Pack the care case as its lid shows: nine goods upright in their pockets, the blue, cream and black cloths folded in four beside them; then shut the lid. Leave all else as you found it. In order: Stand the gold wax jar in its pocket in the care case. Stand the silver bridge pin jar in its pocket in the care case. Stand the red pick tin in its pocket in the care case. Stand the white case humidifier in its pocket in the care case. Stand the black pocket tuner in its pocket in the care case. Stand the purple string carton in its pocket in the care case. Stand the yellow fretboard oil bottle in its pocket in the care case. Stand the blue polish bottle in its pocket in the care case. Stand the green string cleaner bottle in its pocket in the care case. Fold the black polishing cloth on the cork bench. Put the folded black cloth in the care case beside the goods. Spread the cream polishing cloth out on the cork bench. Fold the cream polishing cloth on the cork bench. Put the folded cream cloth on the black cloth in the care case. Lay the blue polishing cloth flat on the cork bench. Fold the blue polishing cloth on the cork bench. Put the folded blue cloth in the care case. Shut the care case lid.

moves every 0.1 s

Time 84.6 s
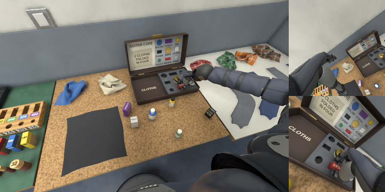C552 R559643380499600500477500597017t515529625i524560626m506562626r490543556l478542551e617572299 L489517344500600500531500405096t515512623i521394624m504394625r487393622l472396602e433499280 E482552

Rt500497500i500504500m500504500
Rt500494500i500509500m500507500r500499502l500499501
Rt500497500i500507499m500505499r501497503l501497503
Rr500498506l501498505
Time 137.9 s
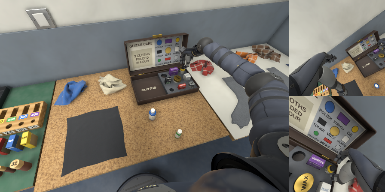C552 R566630415500600500483500599040t515520625i524574625m506574626r490540566l479539560e597576316 L489517344500600500531500405096t515512623i521394624m504394625r487393622l472396602e433499280 E482552

R490476485t500499500i500501500m500501500
R482487472499498500500
R476496462499497500500t500498500i500501500m500501500e521495485
R473499458500497500500i500501500e520495485
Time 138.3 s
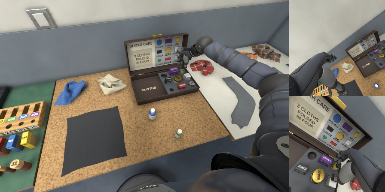C552 R558625403500600500481500598042t515518625i524575625m506575626r490540566l479539560e604574312 L489517344500600500531500405096t515512623i521394624m504394625r487393622l472396602e433499280 E482552

R472500458500497500500t500498500i500501500m500501500
R472500457499497500500i500501500
R472500458499497500500t500498500i500502500m500502500
R472500458499496500500
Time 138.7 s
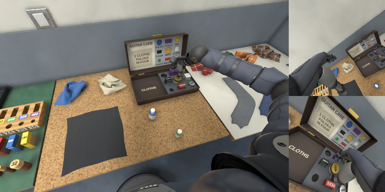C552 R546624385501600500476500597045t515517625i524577625m506577626r490540566l479539560e610573306 L489517344500600500531500405096t515512623i521394624m504394625r487393622l472396602e433499280 E482552

R472500457499496501500
R473500457499497501500i500501500
R472500458500497500500t500499500i500501500m500501500
R472500458500497500500i500501500
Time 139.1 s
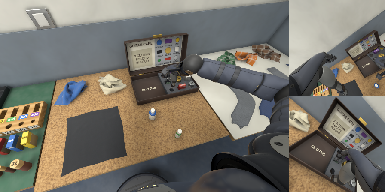C552 R534624367500600501472499596047t515516625i524578625m506578626r490540566l479539560e612574304 L489517344500600500531500405096t515512623i521394624m504394625r487393622l472396602e433499280 E482552

R471500458499497500500t500498500i500502500m500502500e496504503
R472500457499497500500
R472500457499497500500t500498500i500502500m500502500
R472500457499497500500
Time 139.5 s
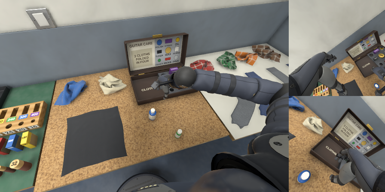C552 R522624349500600500468500595051t514514625i524580625m506580626r490540566l479539560e610577305 L489517344500600500531500405096t515512623i521394624m504394625r487393622l472396602e433499280 E482552

R472500459499496500500t500498500i500501500m500502500
R474500460500496500500i500501500
R479504468
R487511480
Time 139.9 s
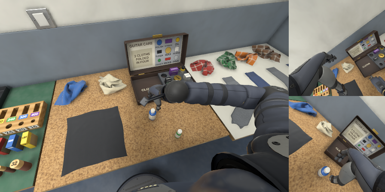C552 R512625334500600500464500593054t514512625i524581625m506582626r490540566l479539560e603583308 L489517344500600500531500405096t515512623i521394624m504394625r487393622l472396602e433499280 E482552

R494515491
R498514497
R500509499
R500504500
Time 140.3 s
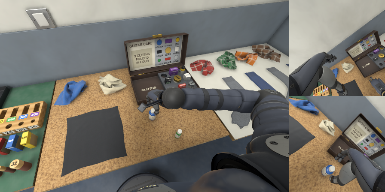C552 R511630332500600500464500593054t514512625i524581625m506582626r490540566l479539560e602587307 L489517344500600500531500405096t515512623i521394624m504394625r487393622l472396602e433499280 E482552

hold
hold
hold
R500504500500499500500t501500500m500499500e501497501
R500509500t501501500i500499500
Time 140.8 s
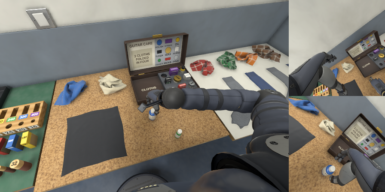C552 R511631332500600500463500593054t515512625i524581625m506582626r490540566l479539560e602586308 L489517344500600500531500405096t515512623i521394624m504394625r487393622l472396602e433499280 E482552

R501513500t501506499i500497500m500497499r500500499l500500499
R501516500t500501500i500499500m500499500r500500501l500499500
R501517500
R500515500500499500500r500500501
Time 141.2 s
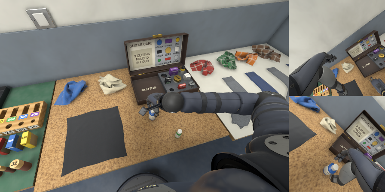C552 R512637333500600500463500593050t515514624i524580625m506580626r490540566l479539560e602588306 L489517344500600500531500405096t515512623i521394624m504394625r487393622l472396602e433499280 E482552

R500514500
R500514500l500501500
R500511500
R500508499
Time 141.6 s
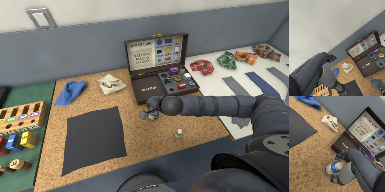C552 R512643333500600500462500593051t515514625i524580625m506580626r490540566l479539560e602590305 L489517344500600500531500405096t515512623i521394624m504394625r487393622l472396602e433499280 E482552

hold
R500501500
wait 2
Rt500505500i500495500m500494500
hold
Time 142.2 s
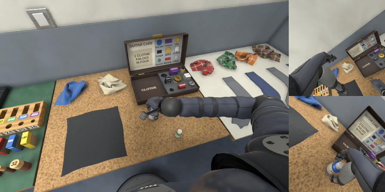C552 R512644333500600500462500593049t515514625i524579625m506579626r490540566l479539560e602590304 L489517344500600500531500405096t515512623i521394624m504394625r487393622l472396602e433499280 E482552

Rt500505500i500495500m500494500
Rt500504500i500495500m500494500
Rt500504500i500495500m500494500
Rt500504500i500495500m500494500
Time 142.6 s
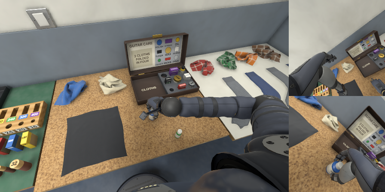C552 R512644333500600500462500593036t515520625i524572625m506571626r490540566l479539560e602590304 L489517344500600500531500405096t515512623i521394624m504394625r487393622l472396602e433499280 E482552

Rt500505500i500495500m500494500
Rt500500499i500495500m500499499
Ri500495500
Rt500511498i499497499m500494498r500500499l500500499
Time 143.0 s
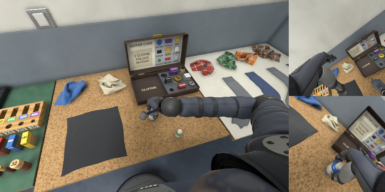C552 R512644333500600500462500593033t515519624i524567626m506568625r490540566l479539560e602590304 L489517344500600500531500405096t515512623i521394624m504394625r487393622l472396602e433499280 E482552

Rt501522496i499494498m500489497r500500497l501500497
Rt502522495i499494498
Ri499492498r500500497
Rt501519495m499489496r500500497l501500498
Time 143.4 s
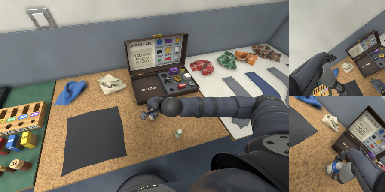C552 R512644333500600500462500593030t516523624i524568625m507568626r490540563l479539557e602590304 L489517344500600500531500405096t515512623i521394624m504394625r487393622l472396602e433499280 E482552

Rr500500497l500500498
Rr500500497l500500498
Rr500500497l500500498
R500496500
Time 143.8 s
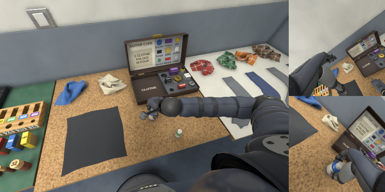C552 R512644333500600500462500593029t516523624i524568625m506567626r490540560l479539554e602590304 L489517344500600500531500405096t515512623i521394624m504394625r487393622l472396602e433499280 E482552

R500490500r500501497l500501498
R500481500
R499474500
R499469500t501520495i499491497m500489496r500501499l500501499
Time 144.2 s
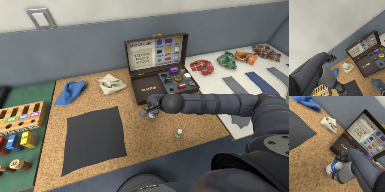C552 R512637333500600500462500593029t515523624i524568625m506567625r490541557l479540552e603588306 L489517344500600500531500405096t515512623i521394624m504394625r487393622l472396602e433499280 E482552

R500467501t501521495i498490497m500489496e499486509
R501470506t501522494i498488497r499501499l500501499
R503474514t502523493r499501499
R506482524t502526492i498486496m500490496
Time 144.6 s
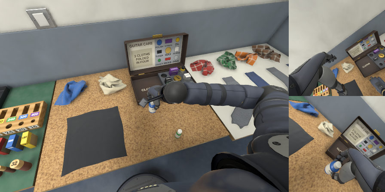C552 R512624336500600500462500593028t515524624i524569625m506565625r490542556l478542551e603583309 L489517344500600500531500405096t515512623i521394624m504394625r487393622l472396602e433499280 E482552

R509490536500501500500r500502499
R511497543t502525493i498485496
R512500545500501500500
R511500545
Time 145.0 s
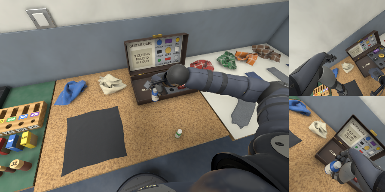C552 R517622352500600499463501593028t515524624i525569625m506565625r490543556l478542551e604579309 L489517344500600500531500405096t515512623i521394624m504394625r487393622l472396602e433499280 E482552

R511499544
R511499544501501500500e496494506
R511499544
R511500544
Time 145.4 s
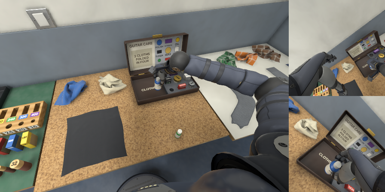C552 R521622371500600500464500593028t515524624i525569625m506565625r490543556l478542551e602577312 L489517344500600500531500405096t515512623i521394624m504394625r487393622l472396602e433499280 E482552

R511500544500501500500
R510499545
R511499544
R510500540501501500500
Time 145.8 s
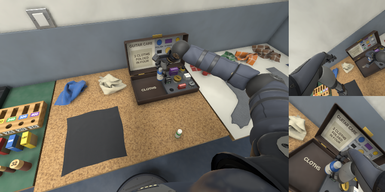C552 R526622390500600499465501594028t515524624i525569625m506565625r490543556l478542551e597577316 L489517344500600500531500405096t515512623i521394624m504394625r487393622l472396602e433499280 E482552

R510502534
R510505528
R511507523
R511511518
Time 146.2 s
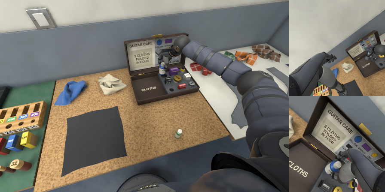C552 R531624403500600499466501594028t515524624i525569625m506565625r490543556l478542551e591577319 L489517344500600500531500405096t515512623i521394624m504394625r487393622l472396602e433499280 E482552

R510513515
R507515510
R504516505
R501515501e499503499
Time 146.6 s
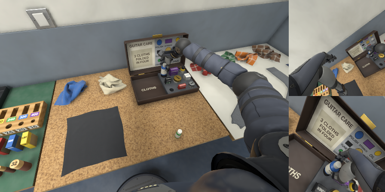C552 R534631408500600499466501594028t515524624i525569625m506565625r490543556l478542551e589579320 L489517344500600500531500405096t515512623i521394624m504394625r487393622l472396602e433499280 E482552

R500512499e499502500
R500507499t503525493e500501500
hold
hold
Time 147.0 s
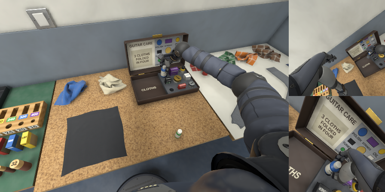C552 R534634408500600500466500594028t515524624i525569625m506565625r490543556l478542551e589579320 L489517344500600500531500405096t515512623i521394624m504394625r487393622l472396602e433499280 E482552

R499501500
Ri497484495
R501500500501500501500
R504500499501500503500
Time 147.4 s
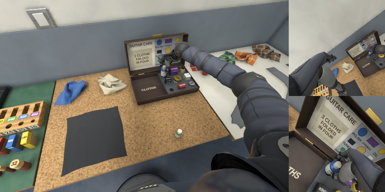C552 R534634408500600500466500594028t515524624i524568625m506564625r490543556l478542551e589580320 L489517344500600500531500405096t515512623i521394624m504394625r487393622l472396602e433499280 E482552

R505500500501500504500
R504501500
R501502500
R500503500
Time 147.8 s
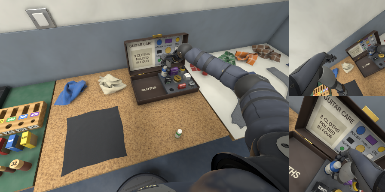C552 R535635408496600501466498594028t515524624i524569625m506564625r490543556l478542551e591580318 L489517344500600500531500405096t515512623i521394624m504394625r487393622l472396602e433499280 E482552

R499504500
R500505500
R500506499
R500507499
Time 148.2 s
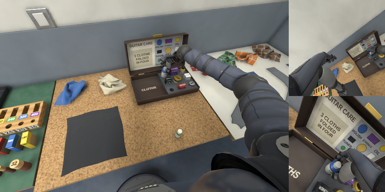C552 R535637408496600501466498594028t515524624i524569625m506564625r490543556l478542551e590581318 L489517344500600500531500405096t515512623i521394624m504394625r487393622l472396602e433499280 E482552

R500508500
R500507500
R500505500
hold
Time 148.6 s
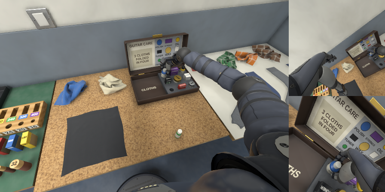C552 R535640408496600501466498594028t515524624i524569625m506564625r490543556l478542551e590582318 L489517344500600500531500405096t515512623i521394624m504394625r487393622l472396602e433499280 E482552

hold
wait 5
Rt501513497i498492498m500495498
R499499499t500499500i500499500m500499500
Rt500499500i500502500m500502500
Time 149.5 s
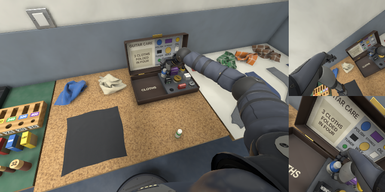C552 R535640408496600501466498594029t515522625i524569625m505565625r490543556l478542551e590582318 L489517344500600500531500405096t515512623i521394624m504394625r487393622l472396602e433499280 E482552

Rt500498500i500503500m500503500
Rt500498500i500504500m500504500
Rt500493500i500507500m500510500r500499502l500499501
Rt500494500m500510500r500496504l500500503
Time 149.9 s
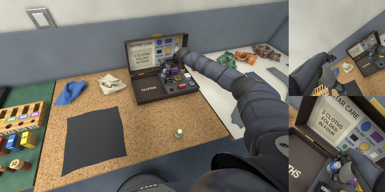C552 R535640408496600501466498594039t515519625i524574626m505570625r490543556l478541551e590582318 L489517344500600500531500405096t515512623i521394624m504394625r487393622l472396602e433499280 E482552

Rt500497500m501507500r500499505l501498505
Rm501503500r500499503l500499503
Ri499500500r500501504l501498504
hold
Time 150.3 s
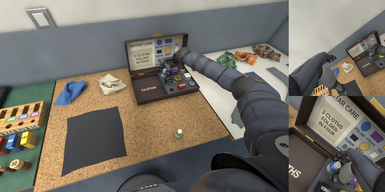C552 R535640408496600501466498594047t515515625i524578626m506577625r490541561l478540556e590582318 L489517344500600500531500405096t515512623i521394624m504394625r487393622l472396602e433499280 E482552

Rr500501503l501499503
Rr500500502
hold
Rr500499501l500500501
R500496500r500499501
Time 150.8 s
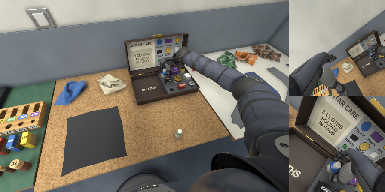C552 R535640408496600501466498594047t515515625i523578626m506578625r490541565l479539559e590582318 L489517344500600500531500405096t515512623i521394624m504394625r487393622l472396602e433499280 E482552

R500489500500500499500
R500480500m500501500
R500473499499501498500r500500501
R500471495499500498500
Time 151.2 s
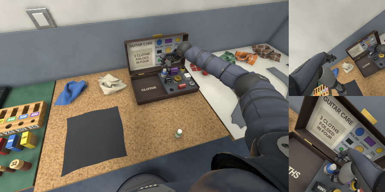C552 R535631408498600501467499594048t515515625i523578626m506578625r490540566l479539560e591580319 L489517344500600500531500405096t515512623i521394624m504394625r487393622l472396602e433499280 E482552

R501475487499498498500
R502484478499494499500
R503493472500489499500
R503499466500484500500m500499500
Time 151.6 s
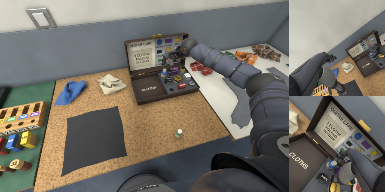C552 R536625398500600501456500590048t515515625i523578626m506578625r490540566l479539560e598577316 L489517344500600500531500405096t515512623i521394624m504394625r487393622l472396602e433499280 E482552

R503500461500483500500e528492481
R504500457499483500500t500501500
R504501455499483500500
R504501455499483501500i500499500
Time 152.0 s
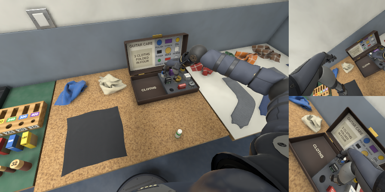C552 R538626380500600501435500576047t515516625i523578626m506578625r490540566l479539560e609573307 L489517344500600500531500405096t515512623i521394624m504394625r487393622l472396602e433499280 E482552

R504500455499483501500
R504501455499483500500m500499500
R503501455500483500500
R503500455500483500500t500501500
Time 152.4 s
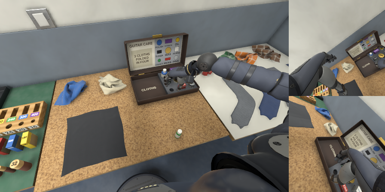C552 R539626360500600501418500557046t515516625i523577626m506577625r490540566l479539560e619569298 L489517344500600500531500405096t515512623i521394624m504394625r487393622l472396602e433499280 E482552

R504500455499483500500
R504501455499483500500i500499500
R504501456499483501500
R504500456499483501500t500501500m500499500
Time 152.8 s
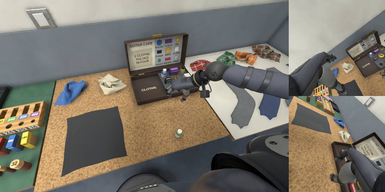C552 R541626341500600500406500535044t515517625i523576626m506577625r490540566l479539560e625562289 L489517344500600500531500405096t515512623i521394624m504394625r487393622l472396602e433499280 E482552

R504500456499483500500
R504501455499483500500i500499500
R503501455500483500500
R503501460500485500500
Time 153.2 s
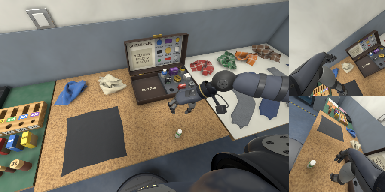C552 R542626322500600501401500511043t515518625i523575626m506576625r490540566l479539560e629554282 L489517344500600500531500405096t515512623i521394624m504394625r487393622l472396602e433499280 E482552

R502501470499487500500
R501503477499490500500
R500506480499494500500
R499510480500496500500
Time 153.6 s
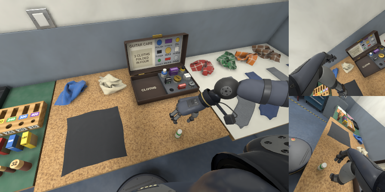C552 R543628312500600500400500498043t515518625i523575626m506576625r490540566l479539560e630551279 L489517344500600500531500405096t515512623i521394624m504394625r487393622l472396602e433499280 E482552

R499512481500496500500
R498511483500496500500
R498509488500496500500
R499505493
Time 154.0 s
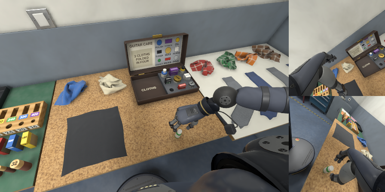C552 R542632306500600500400500492043t515518625i523575626m506576625r490540566l479539560e630551279 L489517344500600500531500405096t515512623i521394624m504394625r487393622l472396602e433499280 E482552

R500502497
hold
hold
R500503499t500501500i500499500
R500508499t500506499i500497500m500498500r500500499l500500499
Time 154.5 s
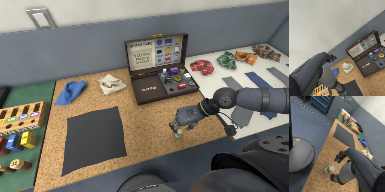C552 R542633306500600500400500492043t515518625i523575626m506576625r490540566l479539560e631551279 L489517344500600500531500405096t515512623i521394624m504394625r487393622l472396602e433499280 E482552

R500513499t500503500i500498500r500499500l500501500
R500516500t500507499i500496500m500497500r500500499l500500499
R500516500499500499500t500499500i501500500m500499500r500500501l501500500
R500515499
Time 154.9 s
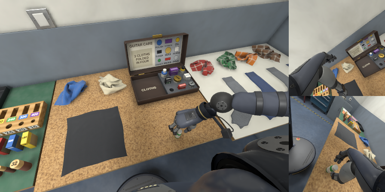C552 R542639305500600500400500492034t516523624i524572626m506573625r490540566l479539559e630555281 L489517344500600500531500405096t515512623i521394624m504394625r487393622l472396602e433499280 E482552

R500514499500500500500i500501500
R500513500
R500510500
R500507500
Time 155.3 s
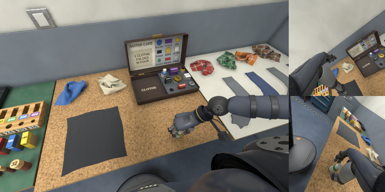C552 R542645305500600499400500492037t515520624i524573626m506573625r490540567l479539559e629558282 L489517344500600500531500405096t515512623i521394624m504394625r487393622l472396602e433499280 E482552

hold
hold
hold
Rt500505500i500494500m500496500
R500500500
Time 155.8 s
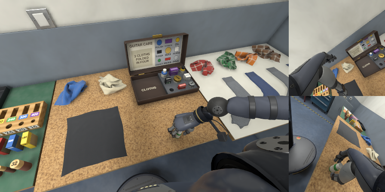C552 R542646305500600500400500492036t515521624i524571626m506572625r490540567l479539559e629559282 L489517344500600500531500405096t515512623i521394624m504394625r487393622l472396602e433499280 E482552

Ri500494500m500496500
Rt500504500i500494500m500496500
Ri500494500m500496500
Rt500504500i500494499m500496500
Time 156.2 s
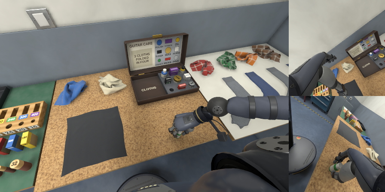C552 R542646305500600500400500492023t515527624i524563626m506567625r490540567l479539559e629559282 L489517344500600500531500405096t515512623i521394624m504394625r487393622l472396602e433499280 E482552

Rt500504500i500494499m500496500
Rt499504500i500495500m500496500
Rt499499500i500496500m500495500
Rt500504499i499499499m500499499r500500499
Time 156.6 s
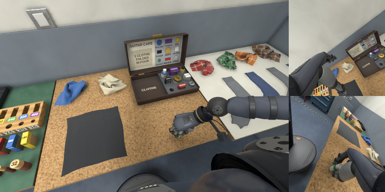C552 R542646305500600500400500492017t515528625i524558626m506563626r490540567l479539559e629559282 L489517344500600500531500405096t515512623i521394624m504394625r487393622l472396602e433499280 E482552

Rt501512497i499497498m500496498r500500497l500501498
Rt502520494i499495498m500494497l500500497
Ri499493497m499492497r500500497
Rt502518494i498491497m499491496r500500497l500500498
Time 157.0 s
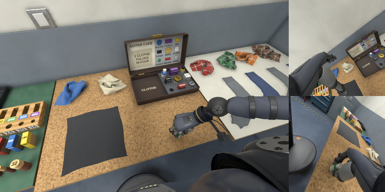C552 R542646305500600500400500492014t516532624i524558625m506564625r490540563l479539557e629559282 L489517344500600500531500405096t515512623i521394624m504394625r487393622l472396602e433499280 E482552

Rt501517495m499490496r500500497l501501498
Rm500490496r500500497l501501498
Rr500500497l500501498
R500496500
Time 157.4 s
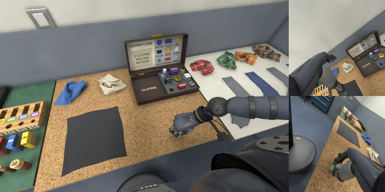C552 R542646305500600500400500492014t516532624i523558625m506564625r490540560l479540554e629559282 L489517344500600500531500405096t515512623i521394624m504394625r487393622l472396602e433499280 E482552

R500490500r500501497l500500498
R500482500
R499474501l500501498
R499471503
